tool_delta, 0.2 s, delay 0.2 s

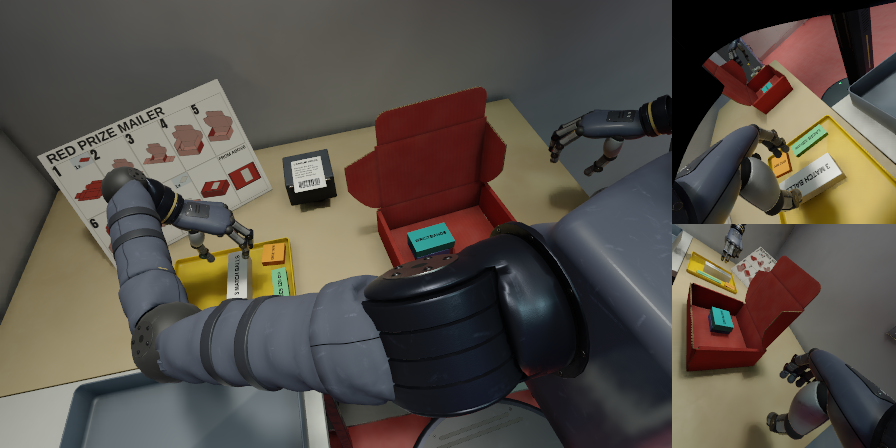R 398 592 630, -22 97 13, -83 -25 49, 52, tips 14 14 125, 21 80 126, 4 81 125, -13 81 121, -27 83 110. L -298 620 492, 1 100 0, -99 1 -14, 54, tips 15 -13 125, 24 -81 126, 6 -82 126, -10 -40 66, -22 -39 60. Base. Camera 739, -10 75 66, 99 13 0

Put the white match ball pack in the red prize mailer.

R499501501500500500499t500501500i500500500m500500500r500500500l500500500 L501500559499500500501t500500500i500500500m500499500r500500499l500499500 B500500500
